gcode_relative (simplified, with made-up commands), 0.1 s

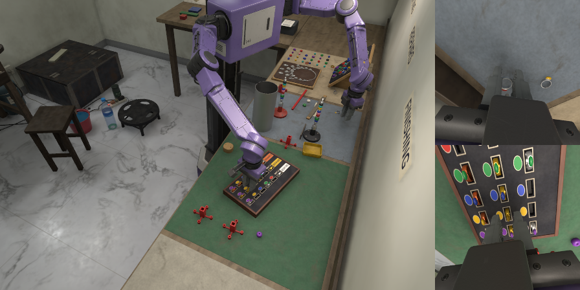R 591 -462 56, 0 0 -100, 99 13 0, 20. L 582 182 50, 0 -1 -100, -92 39 0, 20. Base. Camera 1038 -969 930, -56 44 -70, 63 78 -1

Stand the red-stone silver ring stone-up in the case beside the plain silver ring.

T1 G91 G1 X-4.4 Y12.3 Z8.8 A0.6 B-0.6 C1.3 S20.4
T2 G91 G1 X-5.7 Y-7.0 Z7.6 A-1.5 B1.7 C6.4 S0.0
